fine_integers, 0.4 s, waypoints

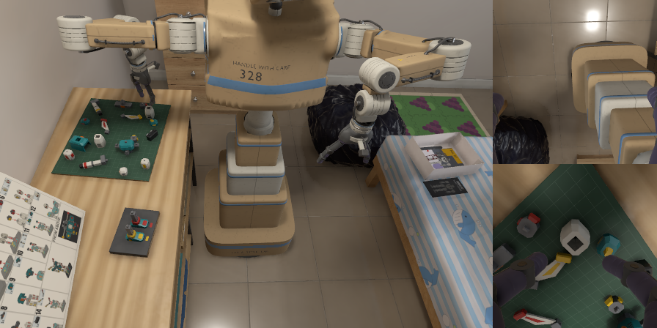R -92 -464 887, 0 0 -100, 75 67 0, 49, tips 0 -33 146, 0 33 147. L 345 219 1026, 0 0 -100, 0 -100 0, 126, tips 0 75 146, 0 -74 147. Base. Camera 943 -171 1784, -61 9 -79, 6 100 7
-9242,-46435,88693,12846,28643,28,4949,0,-3310,14602,0,3299,14676,34508,21943,102645,-31404,-9,43,12610,0,7455,14602,0,-7401,14657,0,0,0

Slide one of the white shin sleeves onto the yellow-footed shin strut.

-9213,-46496,82051,12733,28727,-89,4957,0,-3318,14600,0,3310,14670,34488,21948,102661,-31422,-12,53,12610,0,7455,14602,0,-7401,14657,0,1,4
